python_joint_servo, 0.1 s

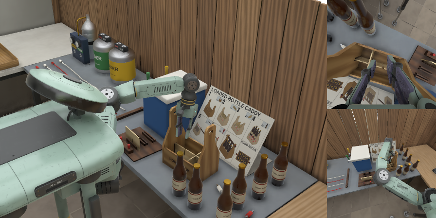R joints -60 112 85 89 60 103 124, 703 102 218, -18 -4 -98, -39 92 3, 28. Torso joints 618. Base. Camera -289 -997 1261, 53 66 -53, 78 -62 0
arm.servo_j([-1.043, 1.955, 1.483, 1.552, 1.051, 1.789, 2.171])
arm.gripper.move(0.028)
torso.move(0.618)
base.move(0.000, 0.000, 0.000)

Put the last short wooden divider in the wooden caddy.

arm.servo_j([-1.193, 1.986, 1.433, 1.624, 1.004, 1.785, 2.073])
